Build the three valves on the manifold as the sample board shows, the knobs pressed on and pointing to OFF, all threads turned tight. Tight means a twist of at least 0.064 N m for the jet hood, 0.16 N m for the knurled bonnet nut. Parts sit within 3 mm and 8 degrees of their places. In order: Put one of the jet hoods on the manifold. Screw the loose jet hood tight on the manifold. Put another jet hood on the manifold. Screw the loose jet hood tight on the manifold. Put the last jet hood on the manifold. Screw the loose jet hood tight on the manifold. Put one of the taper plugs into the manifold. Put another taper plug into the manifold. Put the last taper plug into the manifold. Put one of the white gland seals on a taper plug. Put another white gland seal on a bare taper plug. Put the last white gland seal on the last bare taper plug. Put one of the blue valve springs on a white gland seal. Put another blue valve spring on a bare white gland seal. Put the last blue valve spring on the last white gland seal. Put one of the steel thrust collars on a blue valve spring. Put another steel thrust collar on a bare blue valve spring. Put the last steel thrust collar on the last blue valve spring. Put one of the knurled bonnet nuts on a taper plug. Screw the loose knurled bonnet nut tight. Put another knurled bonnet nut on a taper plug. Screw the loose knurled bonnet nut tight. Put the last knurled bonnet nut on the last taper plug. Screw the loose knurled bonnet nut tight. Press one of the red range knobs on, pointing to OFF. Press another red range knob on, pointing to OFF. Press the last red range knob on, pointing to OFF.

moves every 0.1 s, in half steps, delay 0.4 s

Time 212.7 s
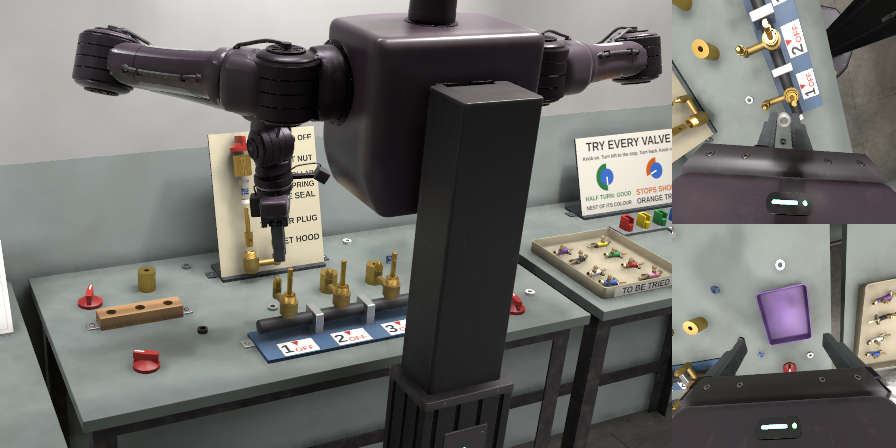C523 R591682712500600500594500534110e647588671 L490682631512599500498500400019e420588600

hold
hold
hold
L499500499
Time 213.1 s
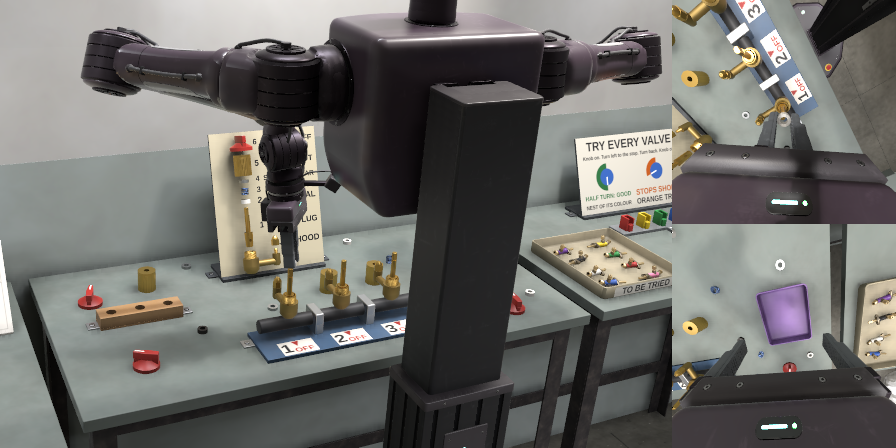C523 R591682712500600500594500534110e647588671 L493683628512599497481499402019e421589604

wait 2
L499502499
L499506499
L499508499
L499508499
L500508497
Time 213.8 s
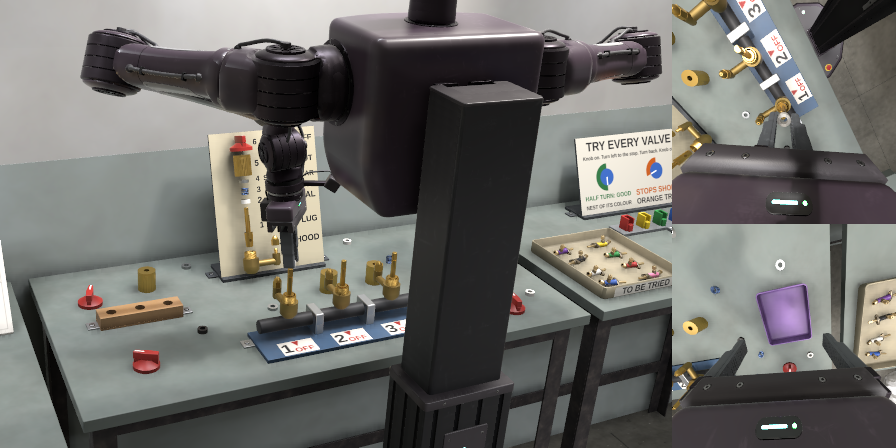C523 R591682712500600500594500534110e647588671 L493683628512599497482499402019e421589604

L500508497
hold
hold
hold
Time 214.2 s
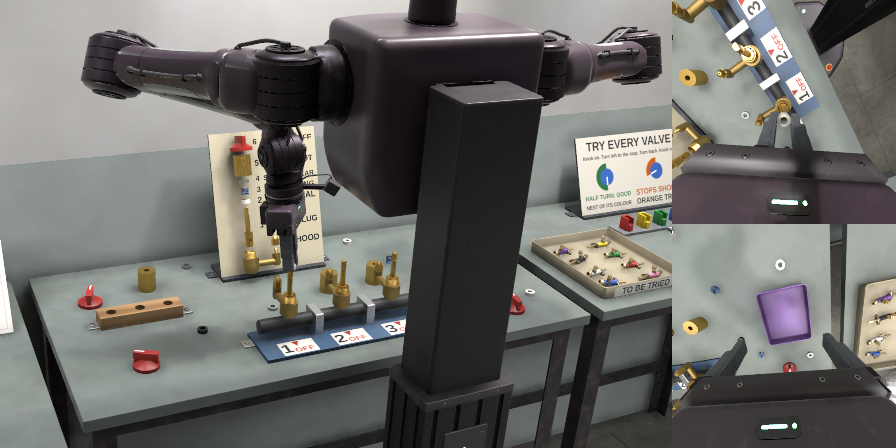C523 R591682712500600500594500534110e647588671 L493685628512599497482499402019e421590604

L499508496
L500518494
L502528496
L500534497
L499536499
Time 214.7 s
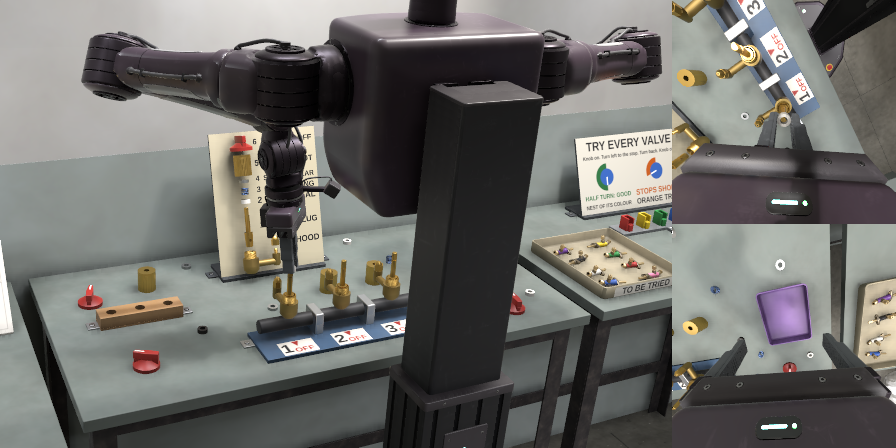C523 R591682712500600500594500534110e647588671 L493686628512599497482499402019e421590604

L499534499503500500500
L499526499
L499516499500500500514e503504506
L499508499e503500506
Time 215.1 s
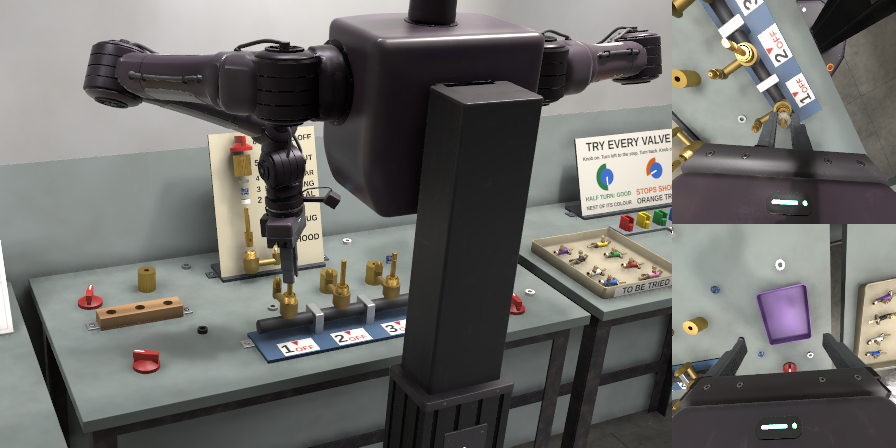C523 R591682712500600500594500534110e647588671 L494692628512599497482499402019e422594605

Le499498501
hold
hold
hold
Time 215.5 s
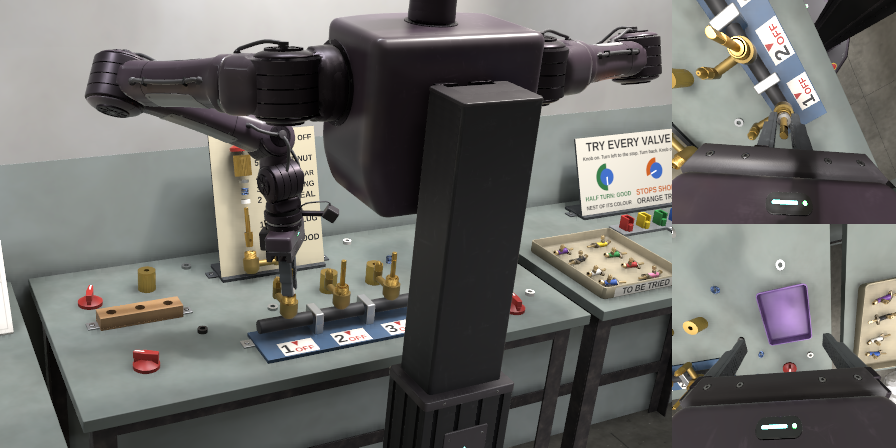C523 R591682712500600500594500534110e647588671 L493698628512599498482500402019e423597605

hold
hold
L493480498501504501504
L482462501501510504500
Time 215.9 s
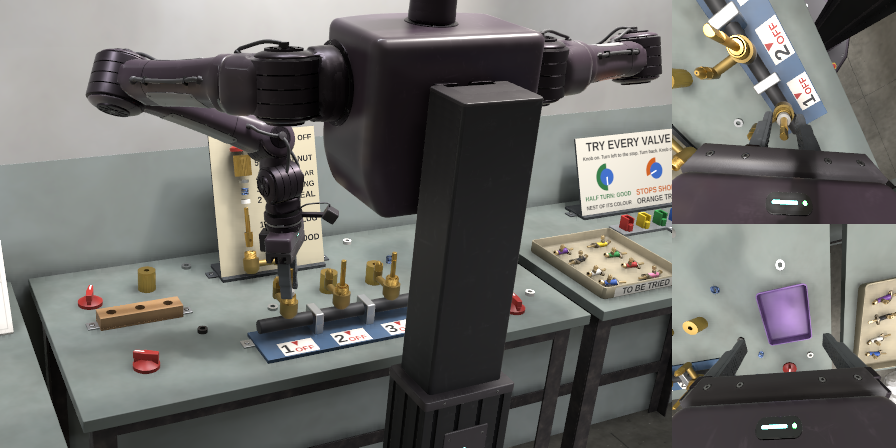C523 R591682712500600500594500534110e647588671 L493698628512599498482500402033e423597605

L459454509501512504500
L436454514500512503500
L416464519500510503500
L405474521501510504500
L400482523501512504500e485474446
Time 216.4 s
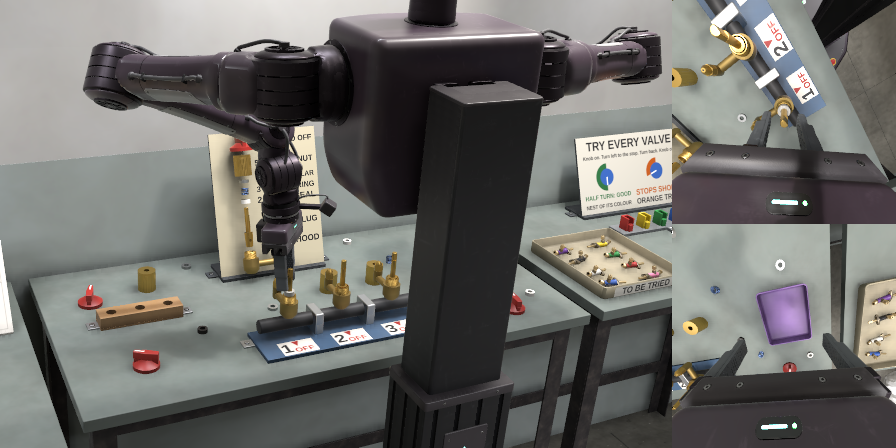C523 R591682712500600500594500534110e647588671 L490693628510599498477500403037e422594604

L400490523501512504500e489476453
L400496525501512504500
L400498525501512504500
L402500524503510503500
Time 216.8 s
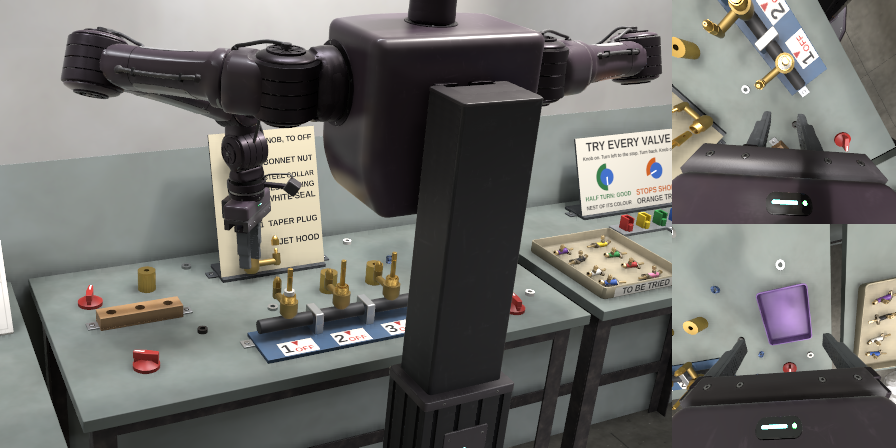C523 R591682712500600500594500534110e647588671 L472686633507600498469500405037e417587592

L403502523503510503500
L407502521503512506500
L417504520503512506500
L437504515501512504500
